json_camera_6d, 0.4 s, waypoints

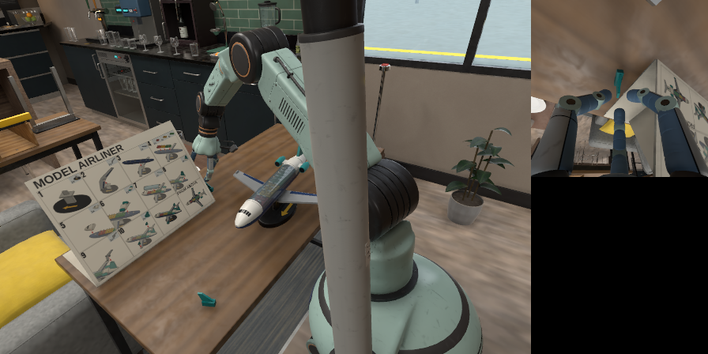R -212 -7 1080, -16 88 46, -52 32 -79, 26, tips 0 -21 146, 18 10 147, -18 11 147. Base. Camera 631, -5 -84 -54
{"arm": {"position": [-0.212, -0.007, 1.080], "rotation": [0.838, 0.363, -0.407, -0.522, 0.317, -0.792], "gripper": 0.026, "thumb": [0.000, -0.021, 0.146], "index": [0.018, 0.010, 0.147], "middle": [-0.018, 0.011, 0.147]}, "base": [0.000, 0.000, 0.000]}

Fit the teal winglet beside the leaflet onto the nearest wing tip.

{"arm": {"position": [-0.210, 0.025, 1.098], "rotation": [0.838, 0.364, -0.406, -0.522, 0.318, -0.792], "gripper": 0.027, "thumb": [0.000, -0.020, 0.146], "index": [0.018, 0.011, 0.147], "middle": [-0.017, 0.011, 0.147]}, "base": [0.000, 0.000, 0.000]}
